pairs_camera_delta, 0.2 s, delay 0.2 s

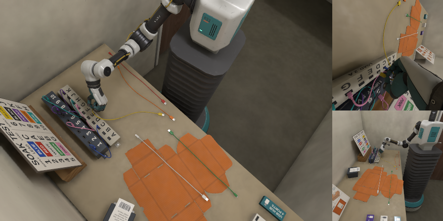R -368 -2 1181, -58 71 40, 81 54 24, 0, tips 18 38 106, 19 53 108, 7 44 66, -10 42 59, -21 41 53. Base. Camera 2041, 11 -40 -91

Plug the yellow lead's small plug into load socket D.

position x=+6 y=+33 z=-11 rotation rx=-15.5 ry=+2.7 rz=+8.5 thumb thumb_x=+0 thumb_y=+6 thumb_z=-3 index index_x=+1 index_y=-6 index_z=-4 middle middle_x=+0 middle_y=+1 middle_z=-2 ring ring_x=+0 ring_y=+2 ring_z=-3 little little_x=+0 little_y=+1 little_z=-2 | base forward=+0 left=+0 turn_left=+0.0
